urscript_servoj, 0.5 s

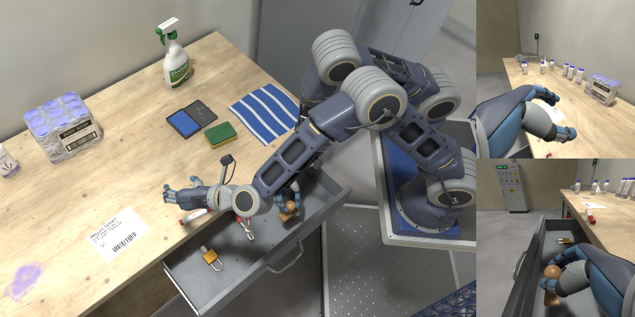R joints -14 56 -1 129 -53 -56 61, 555 109 141, -34 64 -69, 92 38 -9, 22, tips 13 21 104, 17 55 105, 3 57 105, -11 50 102. L joints -5 42 -29 99 123 44 -61, 857 193 373, 46 -68 -58, -84 -54 -2, 55, tips 13 -7 105, 20 -74 106, 5 -75 105, -8 -34 55. Torso joints 628. Camera 693 669 1240, 3 -55 -84, -100 -9 2
servoj([-0.2451, 0.9687, -0.0189, 2.2497, -0.9304, -0.9763, 1.0614]) # right
rq_move(185) # right
set_thumb([0.013, 0.021, 0.104]) # right
set_index([0.017, 0.055, 0.105]) # right
set_middle([0.003, 0.057, 0.105]) # right
set_ring([-0.011, 0.050, 0.102]) # right
servoj([-0.0907, 0.7290, -0.5138, 1.7352, 2.1448, 0.7747, -1.0659]) # left
rq_move(82) # left
set_thumb([0.013, -0.007, 0.105]) # left
set_index([0.020, -0.074, 0.106]) # left
set_middle([0.005, -0.075, 0.105]) # left
set_ring([-0.008, -0.034, 0.055]) # left
set_torso([0.628])

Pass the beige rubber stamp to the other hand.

servoj([-0.1478, 0.7497, -0.0437, 2.3311, -0.8351, -0.9433, 1.2194]) # right
rq_move(231) # right
set_thumb([0.014, 0.040, 0.098]) # right
set_index([0.017, 0.043, 0.101]) # right
set_middle([0.003, 0.049, 0.102]) # right
set_ring([-0.010, 0.048, 0.102]) # right
servoj([-0.1301, 0.8059, -0.4736, 1.6652, 2.1689, 0.8358, -1.1544]) # left
rq_move(80) # left
set_thumb([0.013, -0.005, 0.105]) # left
set_index([0.020, -0.073, 0.105]) # left
set_middle([0.005, -0.074, 0.105]) # left
set_ring([-0.008, -0.034, 0.056]) # left
set_torso([0.627])
